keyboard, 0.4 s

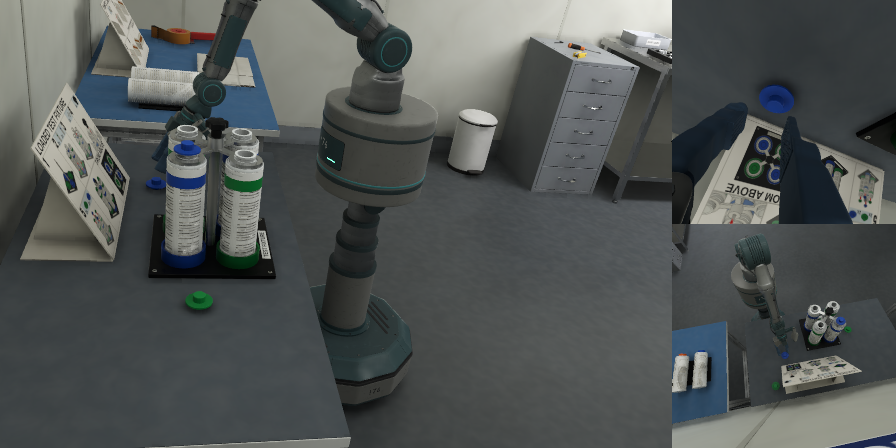R -364 754 1581, -44 88 -19, 39 0 -92, 46. Base. Camera 1584, 7 48 88, 99 -15 0

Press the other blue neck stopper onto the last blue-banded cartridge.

> a2 f5 s1
